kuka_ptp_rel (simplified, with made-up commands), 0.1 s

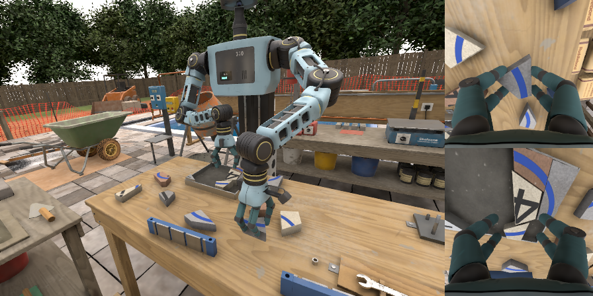R joints 22 11 -71 108 24 -99 -31, 282 40 102, 4 6 -100, -28 96 4, 63, tips 19 -39 131, 19 39 131, -19 39 131, -19 -39 131. L joints 58 39 -79 63 -109 70 18, 539 295 77, 0 0 -100, 99 -12 0, 33, tips 19 24 129, 19 -26 130, -19 -24 130, -19 27 131. Torso joints 839. Base. Camera 943 489 458, -77 -54 -33, -55 83 -7

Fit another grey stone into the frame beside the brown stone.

R: PTP_REL {A1 0.55, A2 5.70, A3 -0.15, A4 2.76, A5 -1.74, A6 6.87, A7 -4.49}
R: GRIP(65.9)
R: SET_index({index_x 0.0, index_y 1.2, index_z 0.0})
R: SET_middle({middle_x 0.0, middle_y 1.2, middle_z 0.0})
L: PTP_REL {A1 -0.10, A2 1.63, A3 -0.98, A4 5.64, A5 -0.96, A6 0.34, A7 -3.00}
L: GRIP(17.8)
L: SET_thumb({thumb_x 0.0, thumb_y -1.5, thumb_z -1.0})
L: SET_index({index_x 0.0, index_y 2.1, index_z -1.5})
L: SET_middle({middle_x 0.0, middle_y 1.5, middle_z -2.0})
L: SET_ring({ring_x 0.0, ring_y -2.1, ring_z -1.6})
